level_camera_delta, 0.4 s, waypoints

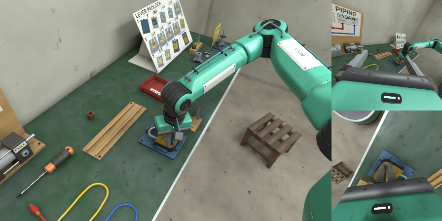R 61 627 485, 0 100 0, -96 0 -27, 7. L -84 359 66, -22 7 97, 96 -15 23, 110. Base. Camera 675, 5 70 71, 100 -7 0

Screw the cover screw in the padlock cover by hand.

R499500500501588500510 L500500500500500500500 B500500500
